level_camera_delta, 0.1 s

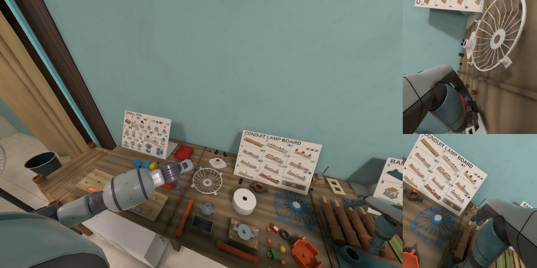R 553 530 186, 1 100 0, 34 0 94, 119, tips 21 -14 152, 30 130 154, 6 130 154. L -129 701 559, -38 79 48, -78 1 -63, 12, tips 22 -36 153, 23 -81 154, 9 -56 79. Base. Camera 1550, 0 60 80, 100 0 0

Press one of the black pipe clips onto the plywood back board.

R500500500t500500500i500500500m500500500 L500520500500498501488t501486496i502513496m500501501 B500500500
